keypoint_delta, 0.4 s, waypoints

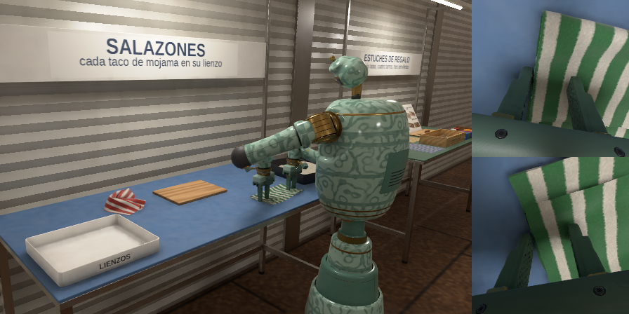R 301 630 1941, -4 100 -3, -66 -5 -75, 40. L 145 630 1767, 3 100 4, 66 -5 75, 39. Base. Camera 643, 1 24 97, 100 -2 0

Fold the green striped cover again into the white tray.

R498504500492500486510501506 L500503501492501490510500509 B500500500
